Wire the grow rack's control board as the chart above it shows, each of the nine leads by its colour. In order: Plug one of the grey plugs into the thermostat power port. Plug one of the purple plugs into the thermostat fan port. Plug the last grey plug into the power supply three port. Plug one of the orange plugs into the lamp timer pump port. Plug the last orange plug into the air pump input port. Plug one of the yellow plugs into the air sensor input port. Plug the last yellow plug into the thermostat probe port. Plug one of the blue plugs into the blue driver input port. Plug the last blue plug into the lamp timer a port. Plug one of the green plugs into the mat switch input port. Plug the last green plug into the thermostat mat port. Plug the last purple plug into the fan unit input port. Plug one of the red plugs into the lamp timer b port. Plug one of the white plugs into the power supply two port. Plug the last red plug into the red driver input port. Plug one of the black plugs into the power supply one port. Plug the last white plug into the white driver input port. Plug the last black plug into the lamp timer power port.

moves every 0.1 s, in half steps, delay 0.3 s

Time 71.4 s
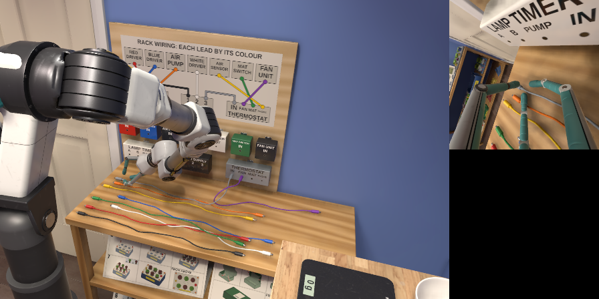C530 R413718558437566540556575464023t500483699i516510699m484509699e490611465

R497502495t500505500i496499500m504499500
Rt500505500i496499501m504499501
R497500495t500505500i497500501m504500501
R497498497t500505500i496500501m504499501
R497496497t500505500i495499500m505499500
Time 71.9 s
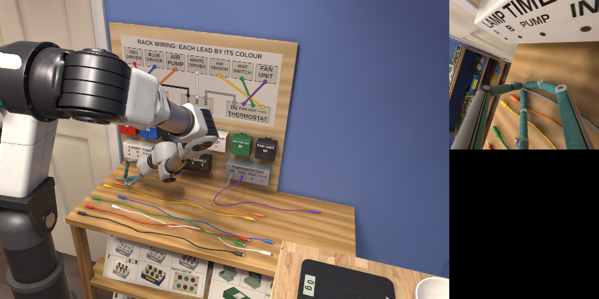C530 R413719557437567540557574464007t500491699i510504699m490504699e488613465

R497492497t500505500i495499500m505498500
R498486499t500506499i494498499m506498499
R500478498t500506499i493497499m507497499
R503464497i493496499m508496499
R505456495i493496499
